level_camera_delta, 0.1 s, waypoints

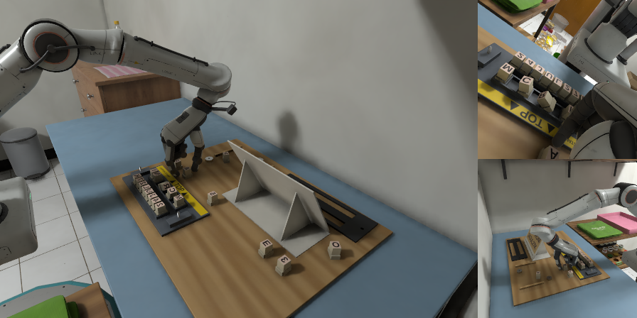R -168 474 767, 0 100 0, -85 0 -53, 21, tips 22 36 177, 21 96 178, 9 60 96, -14 57 85, -31 57 77. Base. Camera 511, 0 49 87, 100 0 0

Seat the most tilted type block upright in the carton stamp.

R500498500499500500501t500501500i499501500m500500503r500500504l501500502 B500500500
